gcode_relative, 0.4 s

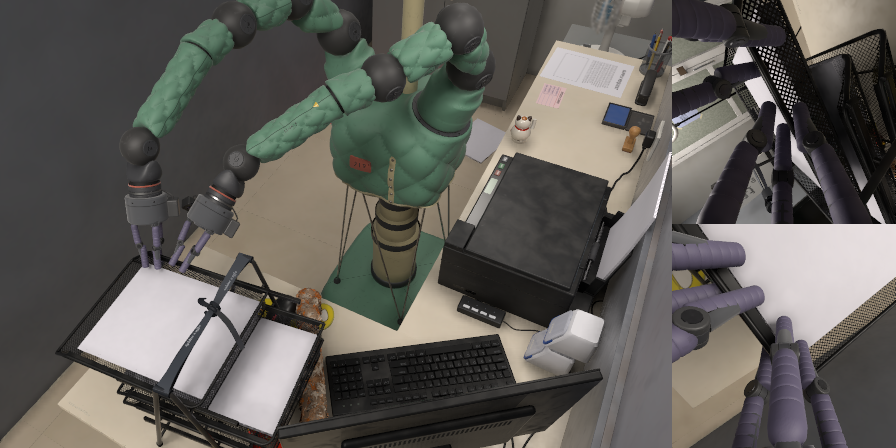R 782 -226 1010, 45 23 -86, 87 10 49, 22. L 766 -161 1021, 83 -14 -53, -55 -7 -83, 19. Camera 1233 501 1948, -57 -35 -75, -48 87 -4

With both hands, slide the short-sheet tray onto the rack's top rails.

T1 G91 G1 X0.6 Y0.4 Z-0.3 A0.0 B0.0 C0.0 S0.1
T2 G91 G1 X0.9 Y1.1 Z-0.3 A0.1 B0.3 C0.1 S47.8
